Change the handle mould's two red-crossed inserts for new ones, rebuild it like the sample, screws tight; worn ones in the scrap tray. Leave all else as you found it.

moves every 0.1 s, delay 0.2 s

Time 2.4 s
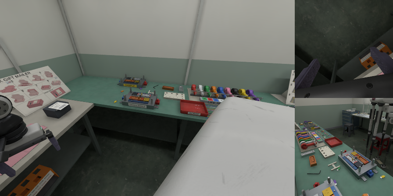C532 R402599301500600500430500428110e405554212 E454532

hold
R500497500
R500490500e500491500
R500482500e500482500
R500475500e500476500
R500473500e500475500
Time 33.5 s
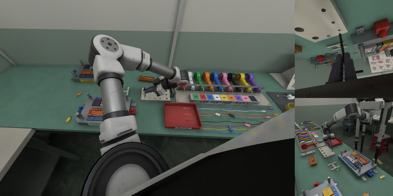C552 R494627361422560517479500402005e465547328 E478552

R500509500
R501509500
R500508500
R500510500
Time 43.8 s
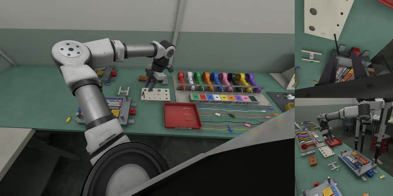C552 R497617356479596484567502426030e440546315 E478552

R488504501521463486500
R489505502521466489500e467502461
R493508503517474492500
R497509502512482495500
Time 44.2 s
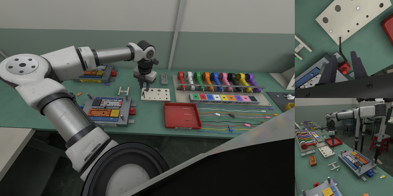C552 R493618357499600505593502463030e423546298 E478552

R499506502506491498500
hold
R500500500
hold
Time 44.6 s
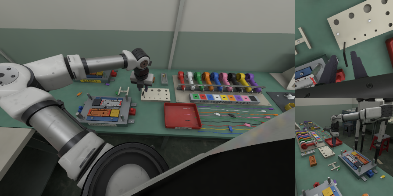C552 R492621357502599516598501479030e420547294 E478552

hold
R500508501499501499500
R500516501499502498490
R501524503
R501527504
R502526504
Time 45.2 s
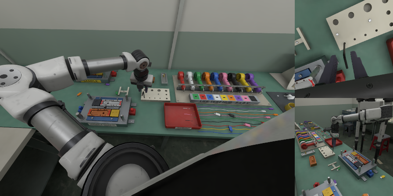C552 R492625357504599515597499477027e419550295 E478552

R501522503
R500513502
hold
R500500500
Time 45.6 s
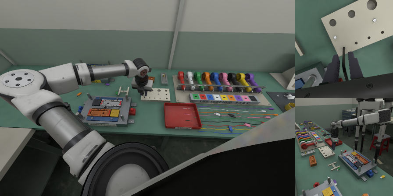C552 R493635359504599515597499477020e420555298 E478552

R500500500500500500480
R500500500
hold
hold
hold
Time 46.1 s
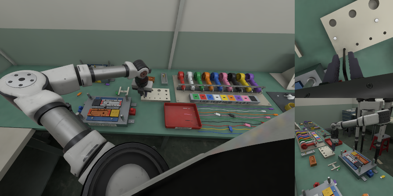C552 R493635359504599515597499477011e420555298 E478552

hold
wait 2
R499493499
R499486498
R499478498500504501500
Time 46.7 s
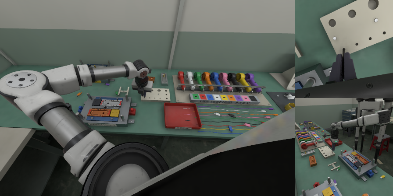C552 R493634359505599515597499477004e420555297 E478552

R498475497499510501500
R492472491498521501500
R483473483497533501500
R469482470497544502500
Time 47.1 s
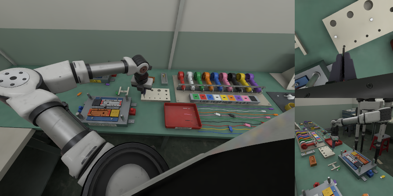C552 R492626358505599514595500468004e418551294 E478552

R457493459497552503500
R450500453497555504500
R449501453497556504500
R449501453498556505500
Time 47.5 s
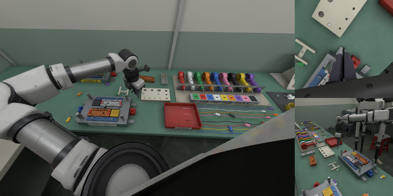C552 R476620343508600505549501413004e409554275 E478552

R449501454499556505500
R453501458499550505500
R461502465500543504500
R474507477500532503500
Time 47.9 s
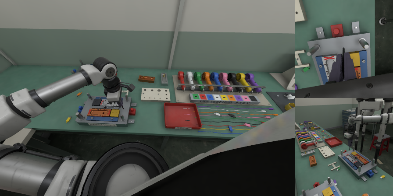C552 R458620327504600500484501401004e403560251 E478552

R486511488500522502500
R495509496500512501500
R498504499
hold
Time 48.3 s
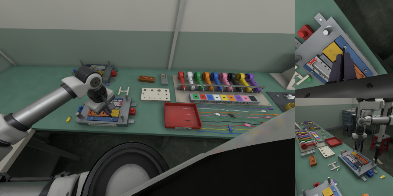C552 R449623318500600500445500416004e402564241 E478552

hold
hold
R500502500
R500504500
R501505500
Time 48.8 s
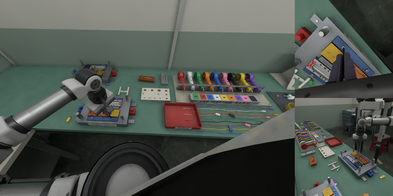C552 R449623318500600500445500417004e402564241 E478552

R501504501500499501500
R500503500
R500504500500500500500
hold
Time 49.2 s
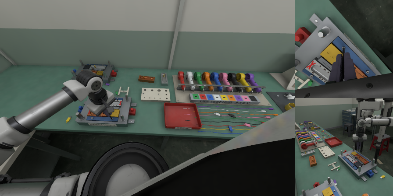C552 R449625318500600500446500416004e402565241 E478552

hold
R500501500500490500500
R500500499500478500500
R500500499500462500500
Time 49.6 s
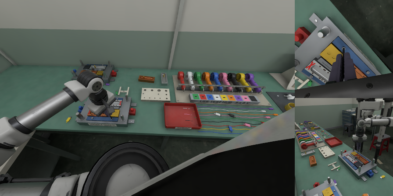C552 R449625318500600500446500416004e402565241 E478552

R500500499500450500500
R500500499500444500500
R500500499500442499500e502491499
R500500499500442499500
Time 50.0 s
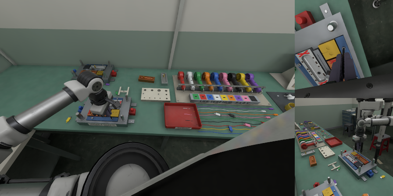C552 R449625318500600500499500400004e403561241 E478552

R500500500500441500500
R501500500500442500500
R501500500500442500500
R501500500501442500500e503489500
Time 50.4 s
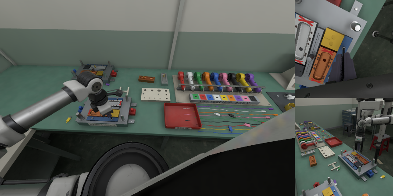C552 R449626318500600500579500438004e403557240 E478552

R501500501501441500500
R501500501501441500500
R501500501501442500500
R500500501501442500500
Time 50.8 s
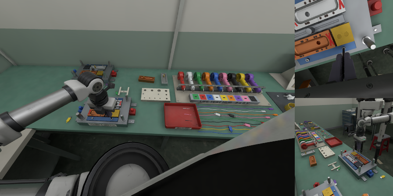C552 R449626318500600500600500505004e405552241 E478552

R500500502501441500500e501498501
R500500502500441500500e498506502
R500500502500442500500
R500500502501442501500e501495501
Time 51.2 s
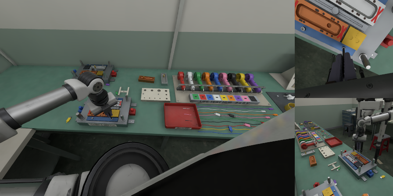C552 R450625318500600500565500576004e405549241 E478552

R500500501501441501500e498505499
R499500501501441501500
R499500501501445500500e501496500
R499500501500464500500
